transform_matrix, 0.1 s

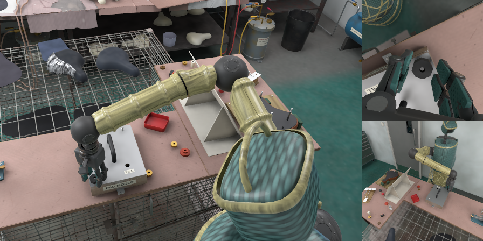R 615 198 955, 0 0 -100, 77 64 0, 46. Base. Camera -99 324 1906, 61 -39 -69, -48 -87 7
matrix: -0.636 0.772 -0.003 0.615 0.772 0.636 -0.001 0.198 0.001 -0.003 -1.000 0.955; gripper: 0.046
base: 0.000 0.000 0.000

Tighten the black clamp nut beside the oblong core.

matrix: -0.913 0.407 -0.003 0.615 0.407 0.913 -0.002 0.198 0.002 -0.003 -1.000 0.955
